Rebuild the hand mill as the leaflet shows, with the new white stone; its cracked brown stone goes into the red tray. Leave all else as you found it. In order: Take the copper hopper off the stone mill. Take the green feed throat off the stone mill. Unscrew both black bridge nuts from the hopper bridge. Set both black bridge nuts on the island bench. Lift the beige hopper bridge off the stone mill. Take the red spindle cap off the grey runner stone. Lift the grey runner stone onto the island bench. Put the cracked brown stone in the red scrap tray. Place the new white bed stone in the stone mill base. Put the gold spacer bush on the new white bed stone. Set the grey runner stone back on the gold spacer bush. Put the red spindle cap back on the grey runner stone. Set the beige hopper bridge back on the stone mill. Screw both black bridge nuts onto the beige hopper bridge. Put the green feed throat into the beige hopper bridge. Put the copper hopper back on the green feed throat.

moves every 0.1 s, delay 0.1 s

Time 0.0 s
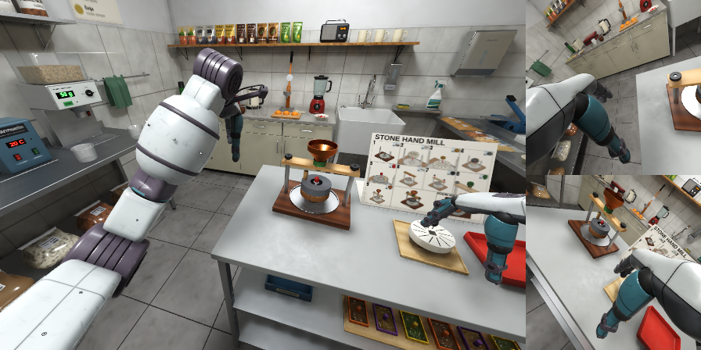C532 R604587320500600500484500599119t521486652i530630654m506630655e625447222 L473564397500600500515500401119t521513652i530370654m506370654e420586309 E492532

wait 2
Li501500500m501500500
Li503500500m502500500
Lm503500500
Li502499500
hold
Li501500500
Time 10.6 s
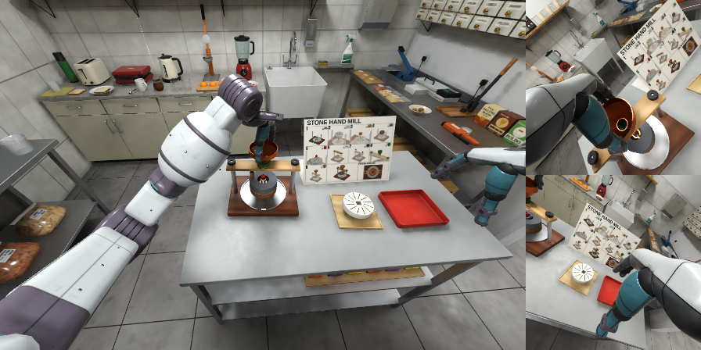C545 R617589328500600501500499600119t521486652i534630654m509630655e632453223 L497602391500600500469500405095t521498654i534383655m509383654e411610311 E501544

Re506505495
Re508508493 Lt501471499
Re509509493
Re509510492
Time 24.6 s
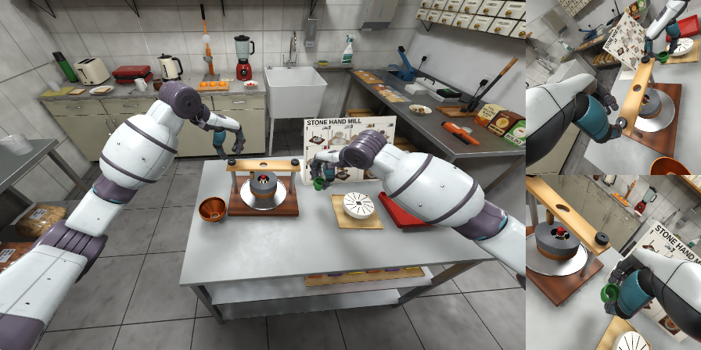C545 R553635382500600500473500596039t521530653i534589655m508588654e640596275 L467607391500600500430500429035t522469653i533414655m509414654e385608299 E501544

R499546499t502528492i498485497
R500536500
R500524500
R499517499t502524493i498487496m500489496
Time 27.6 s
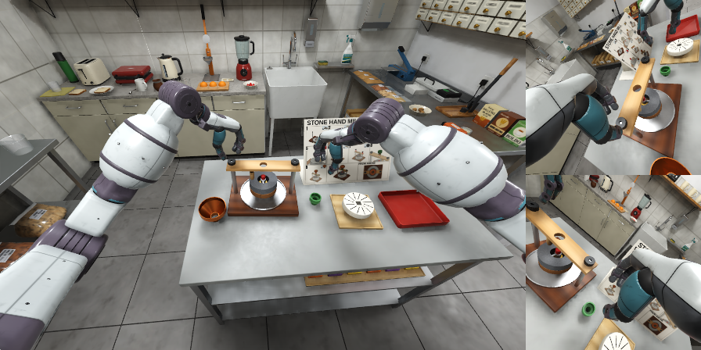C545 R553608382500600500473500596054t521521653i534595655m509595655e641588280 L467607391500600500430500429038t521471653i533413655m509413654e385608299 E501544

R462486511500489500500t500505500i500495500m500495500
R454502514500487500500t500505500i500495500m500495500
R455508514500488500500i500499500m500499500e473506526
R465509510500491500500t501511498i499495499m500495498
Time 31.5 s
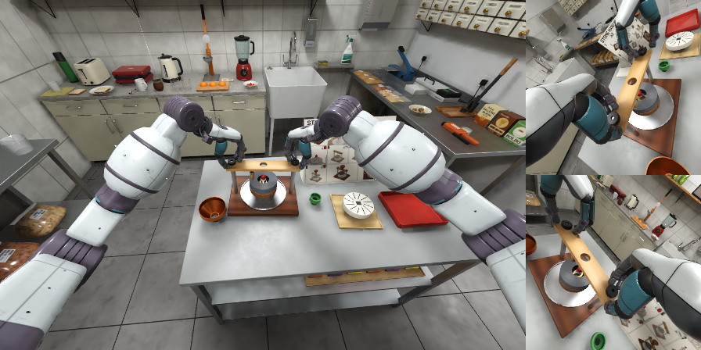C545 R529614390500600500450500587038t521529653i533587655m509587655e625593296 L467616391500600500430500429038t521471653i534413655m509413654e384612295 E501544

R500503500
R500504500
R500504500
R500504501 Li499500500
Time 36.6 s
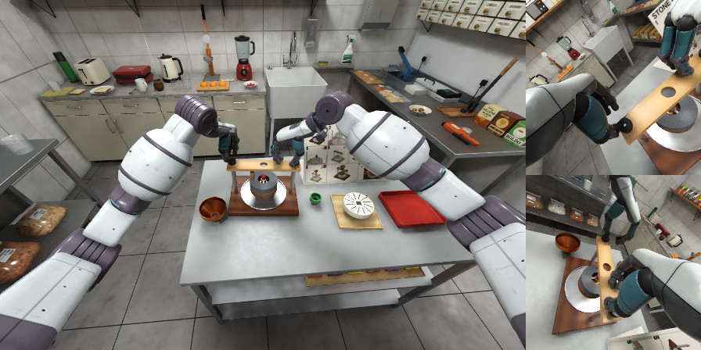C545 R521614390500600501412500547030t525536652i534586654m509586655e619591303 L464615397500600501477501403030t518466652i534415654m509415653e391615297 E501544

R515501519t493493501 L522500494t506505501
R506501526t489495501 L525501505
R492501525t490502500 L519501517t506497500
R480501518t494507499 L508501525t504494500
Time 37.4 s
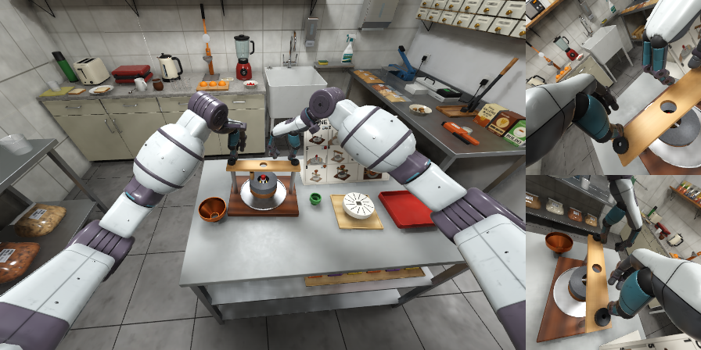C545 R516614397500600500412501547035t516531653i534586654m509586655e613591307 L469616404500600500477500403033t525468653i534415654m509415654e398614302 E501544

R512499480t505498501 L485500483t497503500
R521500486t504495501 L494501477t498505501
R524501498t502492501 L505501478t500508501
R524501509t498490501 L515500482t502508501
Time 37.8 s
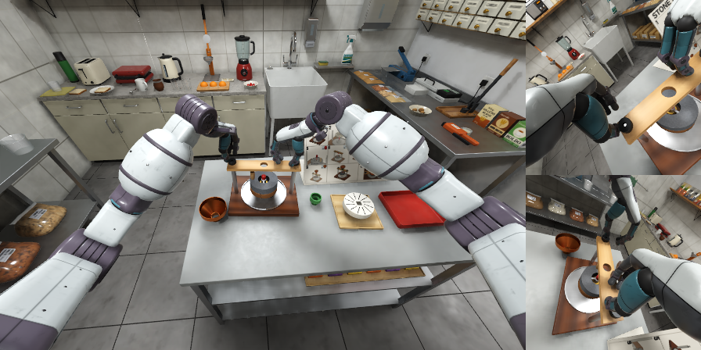C545 R521614390501600501412500547029t525536652i534586654m509586655e619592303 L464616397500600500477500403031t518466652i534415654m509415654e392615297 E501544

R516500519t494491501e500493504 L522499493t504505501
R506500525t490495501 L524500505t506501501
R491501523t491501500 L518501517
R479502517t494506499 L509501525t504494500
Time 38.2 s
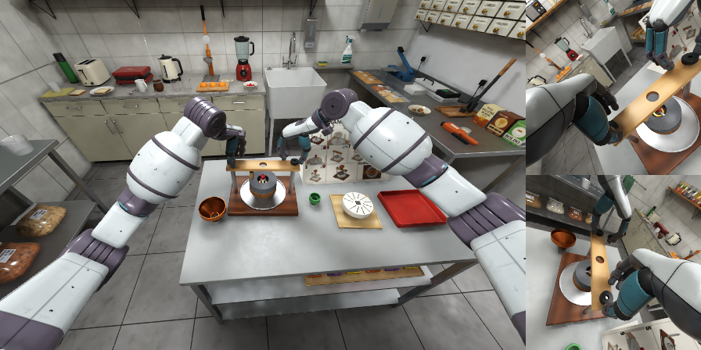C544 R524614397500600500412500547044t521521654i534586654m509586655e619590304 L471615395500600500477500403043t521478654i534415654m509415654e394617298 E501544

R474500505t498508499 L496500525t501492499
R475499493t502510499 L486499520t498491499
R485499482t505509499 L479499507t495494499e487494497
R498500476t508504500 L478499493t496498499
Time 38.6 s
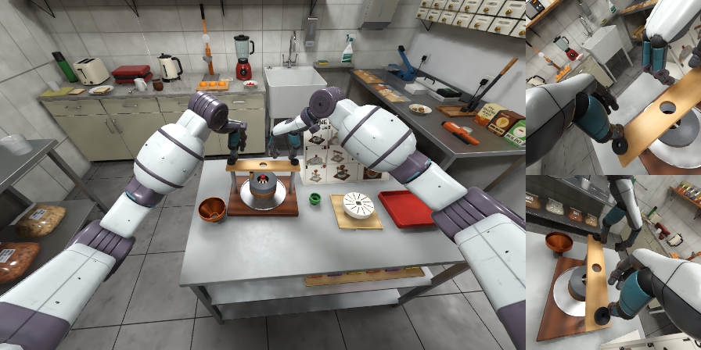C545 R515614397500600500412500547034t515531652i534586654m509586655e613590307 L469616404500600499477499403034t524469653i534415654m509415654e398614302 E501544

R512499479t506500500 L484498482t497502500
R521500486t505497501 L493500478t498504500
R524501498t502495501 L499501486t500507501
R523501510t498493502 L502501495t502508501
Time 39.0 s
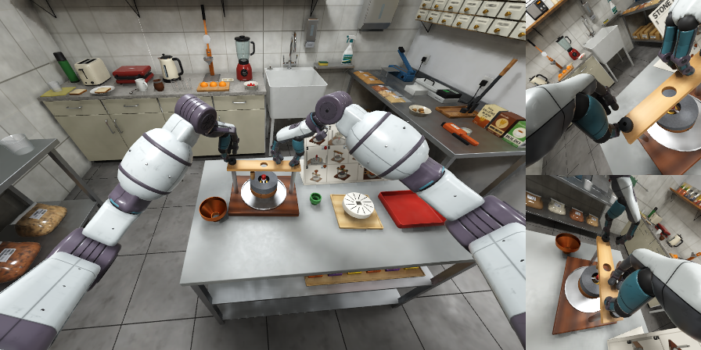C544 R521614390501600501412500547029t526536652i534586654m509586655e619591303 L463615398500600501477501403031t519466652i534415654m509415654e391615298 E501544

R514501519t495493501 Lt503506501
R506501524t490495501 Lt504504501
R500500518t490502499
Rt493507499 Lt505501501
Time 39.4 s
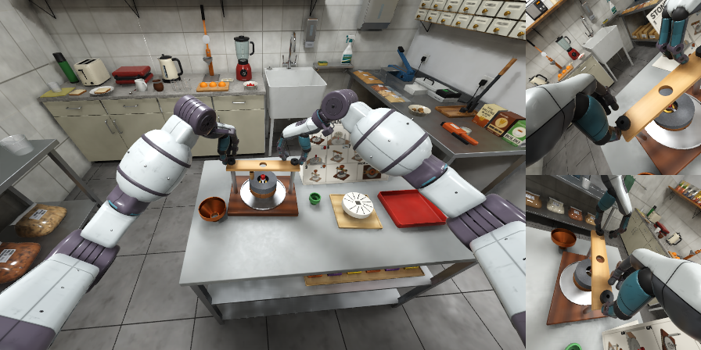C544 R525614397500600500412500547043t523523654i534586654m509586655e619590303 L463615397500600500477500403038t519473653i534415654m509415654e389615297 E501544

Rt497507499 Lt505499501
Rt499506499
Rt501505499 Lt504497500
Rt503505499
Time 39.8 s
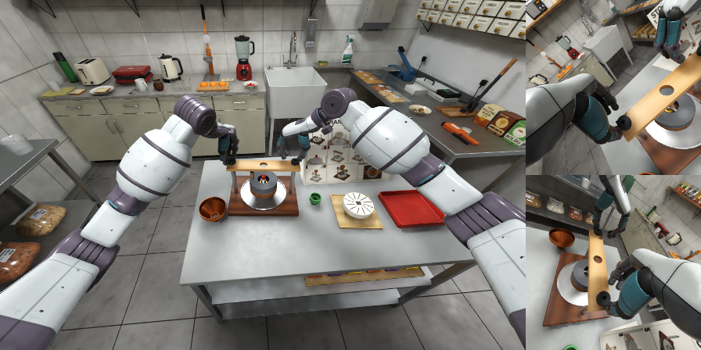C544 R525614397500600500412500547037t517529653i534586654m509586655e618590304 L463615397500600500477500403038t521473654i534415654m509415654e390615297 E501544

Rt504504500 Lt504497499
R494500503 L505500497
R485500508t505503500 L512500490t504496499
R478500506t505504500 L519500490t505496500
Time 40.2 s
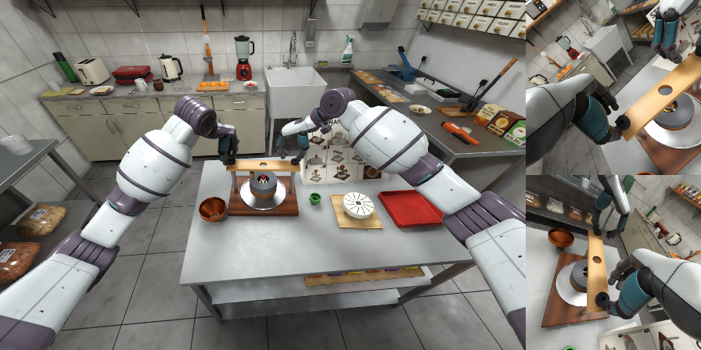C545 R523614398500600500412500547037t517529653i534586654m509586655e617590305 L464616396500600500477500403038t519473653i534415654m509415654e390615296 E501544

R476500497t506505500 L523500499t506494500
R482500487t507504500 L522499510
R494501480t505500500e509502493 L515499520t504489499
R507501480t500497500e517500488 L505499525t500488498
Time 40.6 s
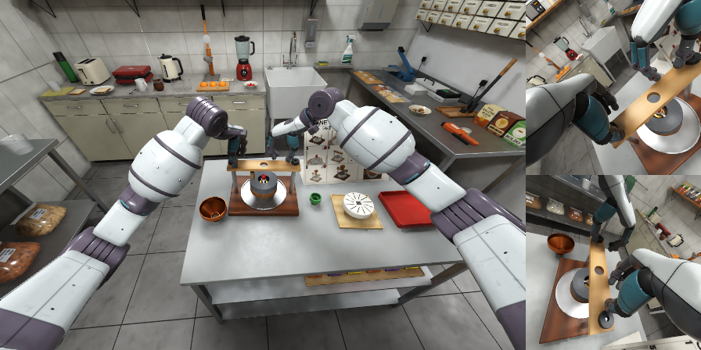C544 R515614396501600500412501547032t523534653i534586654m509586655e613591308 L472615397500600500477500403041t526476654i534415654m509415654e395616299 E501544

R517501484t498496500 L493500524t497490498
R521500493t497494501 L483500515t496496499
R523501504t495492501 L479500501t497503500i500499500m500499500
R518501514t493493501 L482499489t497505501i500499501
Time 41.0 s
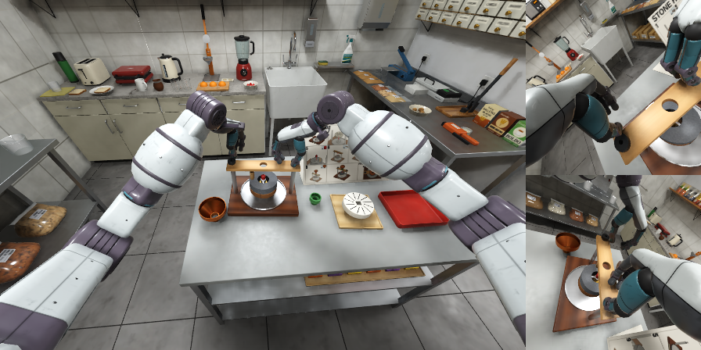C545 R521614390500600501412500547032t527534653i534586654m509586655e620591302 L468615404500600500477500403029t524464652i534415654m509415654e397613302 E501544

R510500522t490494500 L488500481t497508501
R497500524t490501499 L499502478t500509502
R485501520t493505499 L509503480t502511502
R477500509t497508499 L518501486t506509502
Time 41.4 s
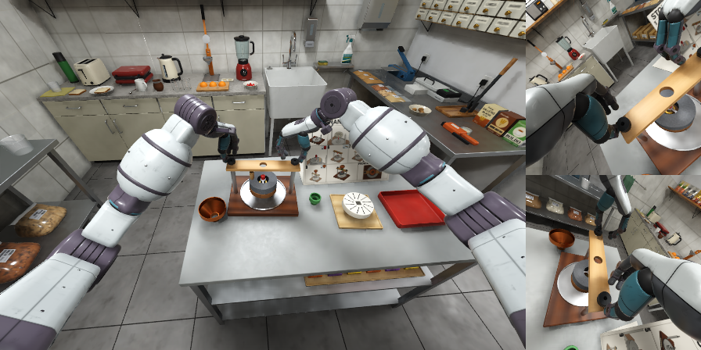C545 R524614397500600500412500547044t519522654i534586654m509586655e618590304 L463615397500600501477500403032t516466652i534414655m509414654e390615297 E501544

R476499498t501508500 L524499497t508504501
R483499487t505508500 L523498509t508499501
R494500480t507505500 L516499519t506494500
R507501480t506501500 L504500524t503490499
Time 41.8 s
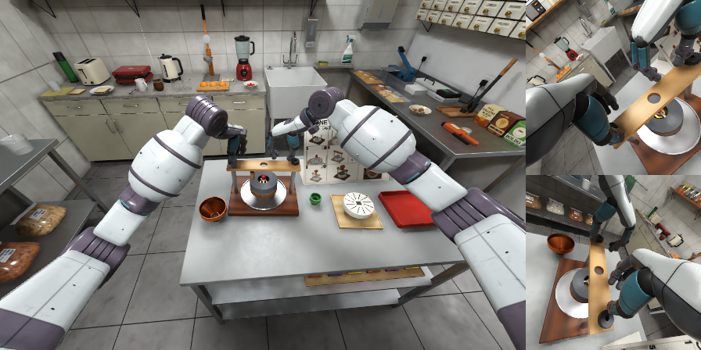C544 R515614396501600500412500547032t516534653i534586654m509586655e613590308 L472615397500600500477500403047t524481655i534414655m509414654e395616299 E501544

R517501484t505497501 L492500523t499489499
R522501493t502494501 L483499515t495490499
R523502504t499491502 L478500503t492495499
R518501514t495490501 L480501490t492499499
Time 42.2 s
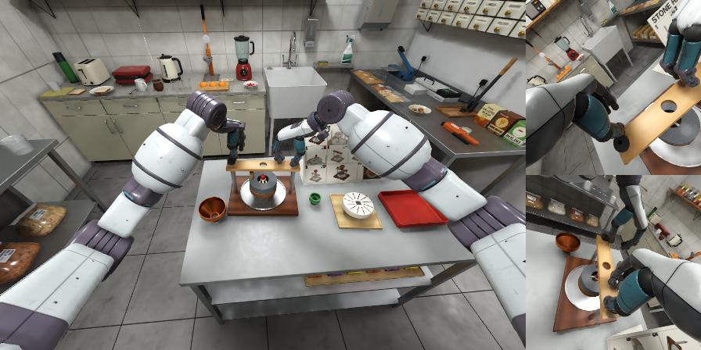C544 R521614390500600501412500547029t528536652i534586654m509586655e619591303 L468615404500600500478500403031t527466653i534414655m509414654e397614302 E501544

R509500522t491492501 L486502481t493504500
R497500524t489498500 L498502478t496508501
R485500520t491504499 L509502479t500511502
R477500510t495508499e484497514 L518501487t503511502
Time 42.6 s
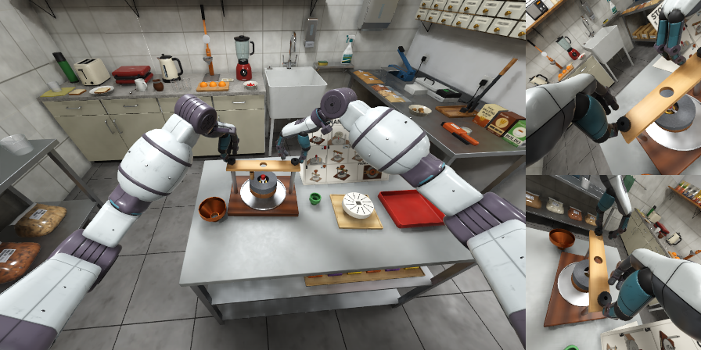C545 R524614398500600500412500547045t519520654i534586654m509586655e618590304 L464615396500600500477500403030t515464651i534414655m509414654e391615297 E501544

R475499498t500510499 L524500497t508507502
R482499487t505510499 L523499508t510501501
R494501480t507507500 L516499519t510494500e514493515
R507501480t506502500 L505499525t506489500
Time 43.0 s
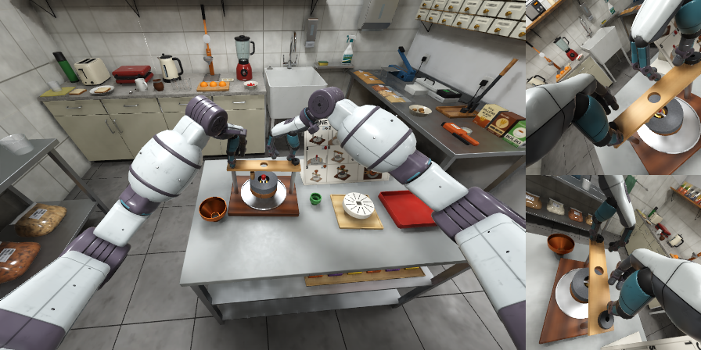C544 R515614396501600500412501547033t517533652i534586654m509586655e613590308 L472615396500600500477500403048t522482654i534414655m509414654e395616299 E501544

R517501485t505498501 L493500524t501486499
R522501493t502495501 L483501516t496487499
R523502504t499491501 L477501503t493493499
R517501514t495490501 L479500490t492498499
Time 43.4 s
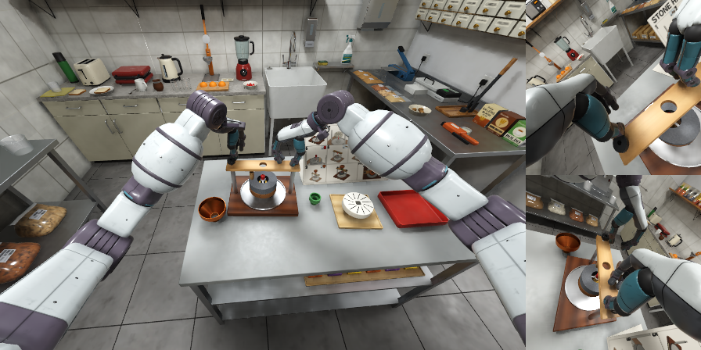C545 R521614390500600501412500547029t528537652i534586654m509586655e619591303 L468615404500600500478500403031t527465653i534414655m509414654e396613302 E501544

R509500522t490491501 L487501481t494503500
R503500522t489497500 L499502478t496507501
Rt492505499 L510502480t499509501
Rt497506499 L518501487t503508501
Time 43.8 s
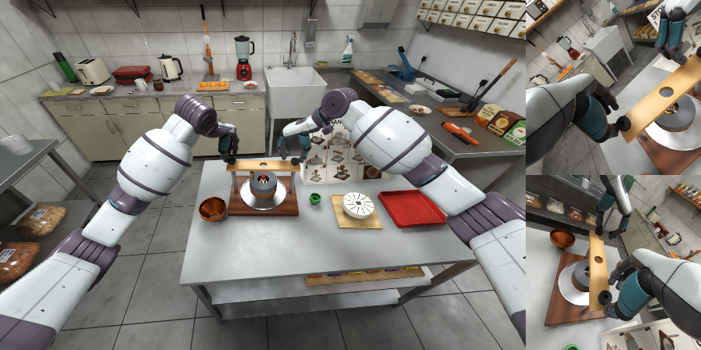C545 R525614397500600500412500547042t519523653i534586654m509586655e619589304 L464615396500600500477500403031t515465652i534414655m509414654e390615297 E501544

R500499500t500506500 L524499497t507504501
Rt502505500 L523498509t508499501
Rt503504500 L515500521t507494500
Rt504503500 L503501525t503492499
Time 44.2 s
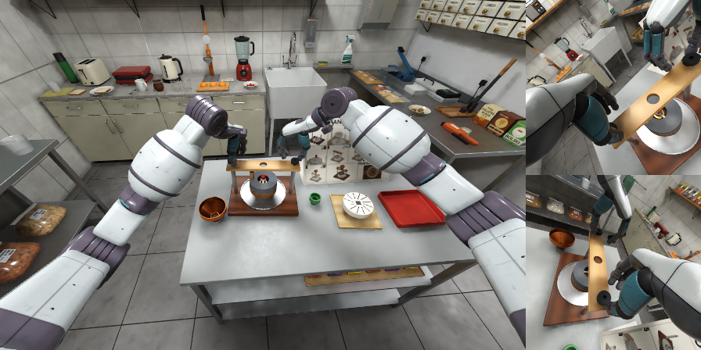C544 R525613397500600500412500547037t517529653i534586654m509586655e618589305 L472615397500600500477500403043t523477654i534414655m509414654e394616300 E501544

Rt504503500 L491501524t500492499
Rt504502500 L482500514t498495500
Rt504501500 L478499500t497498500
L481499488t497501500
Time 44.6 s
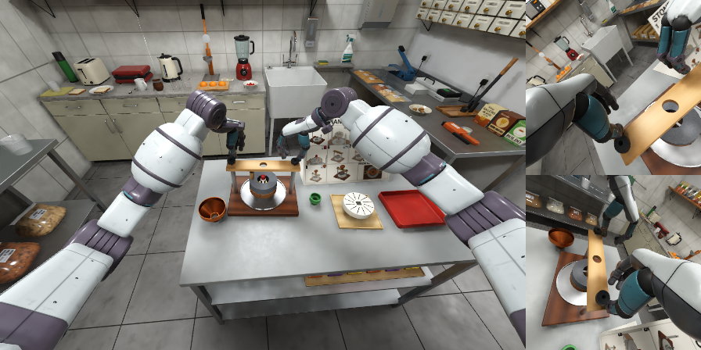C545 R525614397500600500412500547035t519531653i534586654m509586655e618589304 L468615404500600500477500403033t524467653i534414655m509414654e397613302 E501544

Rt505501500 L488500480t497504500
L495501481t499506501
Rt506501500 L499500489t501506501
Lt502504501
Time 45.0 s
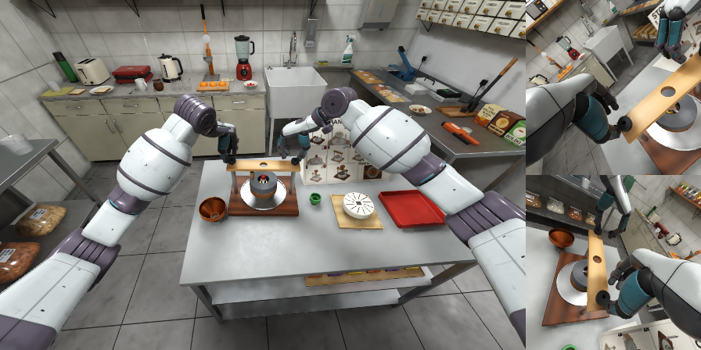C545 R525614397500600500412500547036t519530653i534586654m509586655e618589304 L463615397500600500477500403035t519469653i534414655m509414654e390615297 E501544

Rt507501500
Lt503501500
hold
Rt506502500 Lt504499500
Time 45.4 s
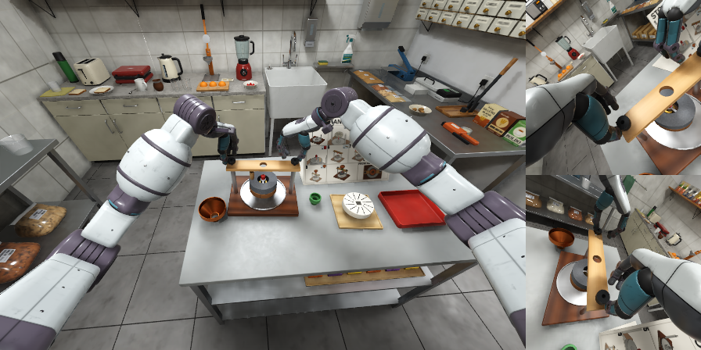C545 R525614397500600500412500547037t521529653i534586654m509586655e618589304 L463615397500600500477500403039t520473653i534414655m509414654e390615296 E501544

Lt503498500
Rt506503500 Lt503497500
Lt503496500
hold
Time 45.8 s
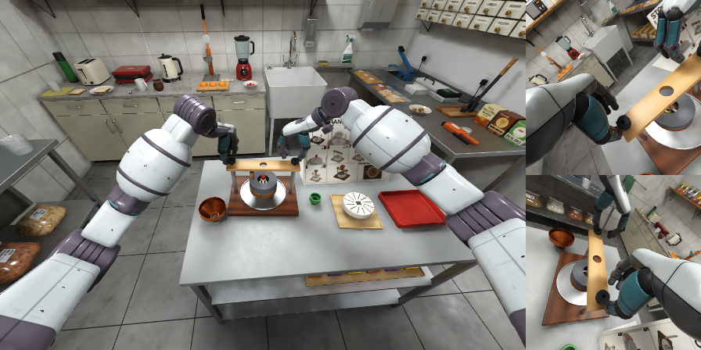C545 R525614397501600500412500547037t521529653i534586654m509586655e618589304 L463615397500600500477500403039t520473653i534414655m509414654e390615297 E501544

R492500503t507503500 L505500496t504496500
R483500509t507504500 L512500489
R476500506 L519500490t505495499
R474501495 L522500500
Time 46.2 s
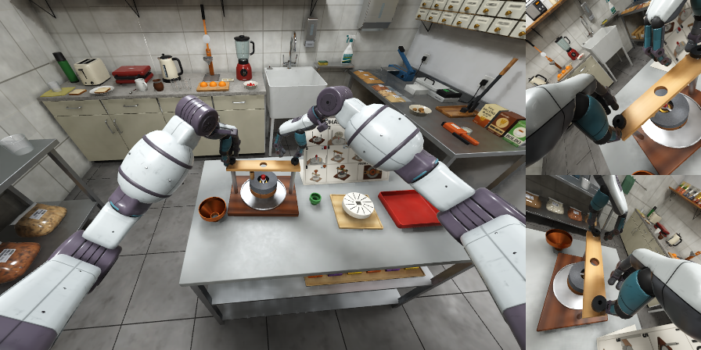C545 R521614400500600500412500547035t523531653i534586654m509586655e615589307 L466615394500600500477500403041t520475654i534414655m509414654e391616296 E501544

R483501484 L519499512t503491499
R495500477t497498500 L513500521
R508500478t495497500 L502501524t498492499
R518501482t495498500 L490501522t497497499
